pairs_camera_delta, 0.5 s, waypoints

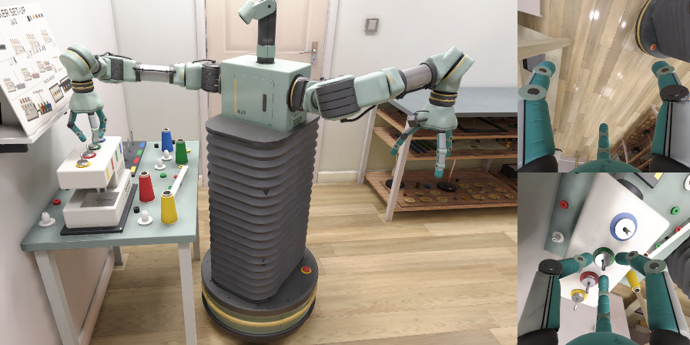R -525 -111 1157, -4 89 46, 99 -3 13, 38, tips 0 -27 146, 24 14 146, -23 13 146. L 443 -38 968, -3 89 46, -85 -27 46, 142, tips 0 82 147, 71 -41 147, -71 -41 147. Base. Camera 698, 3 -89 -46

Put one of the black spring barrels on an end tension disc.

R: position x=+39 y=-38 z=-18 rotation rx=-0.1 ry=+0.0 rz=+0.1 grip=+1 thumb thumb_x=+0 thumb_y=+0 thumb_z=+0 index index_x=+1 index_y=+1 index_z=+0 middle middle_x=+0 middle_y=+0 middle_z=+0 | L: position x=+0 y=+0 z=+0 rotation rx=+0.0 ry=+0.0 rz=+0.0 | base forward=+0 left=+0 turn_left=+0.0
